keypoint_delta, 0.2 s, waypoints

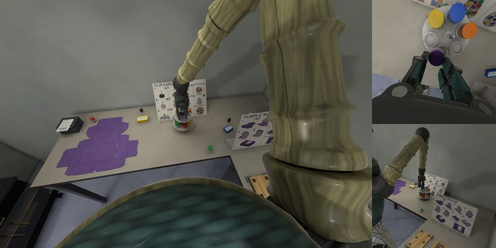R -26 584 581, 0 100 0, 99 0 17, 33. Base. Camera 781, 0 76 65, 100 0 0

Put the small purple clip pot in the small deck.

R476506517503500503495500495 B500500500
